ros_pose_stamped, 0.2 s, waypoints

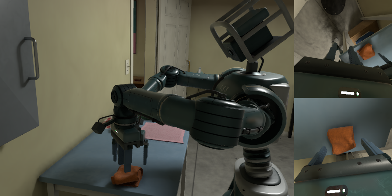R 452 98 81, 0 0 -100, -100 -4 0, 110. L 401 322 189, 1 0 -100, 64 -77 1, 36. Base. Camera 189 956 561, 22 -94 -25, -97 -23 2
right_pose: {position: {x: 0.4517, y: 0.0980, z: 0.0810}, orientation: {x: -0.722, y: 0.692, z: 0.002, w: 0.001}}
right_gripper: {position: 0.1095}
left_pose: {position: {x: 0.4006, y: 0.3215, z: 0.1886}, orientation: {x: 0.940, y: 0.340, z: 0.005, w: 0.001}}
left_gripper: {position: 0.0359}
base: {forward: 0.0000, left: 0.0000, turn_left: 0.000}

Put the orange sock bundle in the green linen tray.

right_pose: {position: {x: 0.4580, y: 0.1068, z: 0.0610}, orientation: {x: -0.722, y: 0.692, z: 0.002, w: 0.001}}
left_pose: {position: {x: 0.4007, y: 0.3217, z: 0.1884}, orientation: {x: 0.940, y: 0.340, z: 0.005, w: 0.001}}
